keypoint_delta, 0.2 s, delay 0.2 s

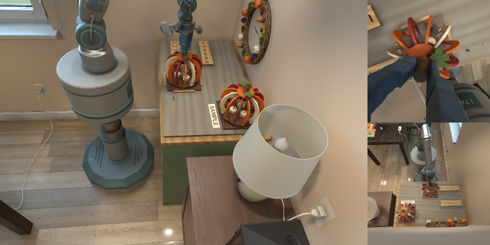R 43 722 1063, 0 100 0, -52 0 -85, 24. Base. Camera 1755, 5 77 63, 100 -6 0

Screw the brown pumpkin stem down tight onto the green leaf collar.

R495499509496500465503501536 B500500500
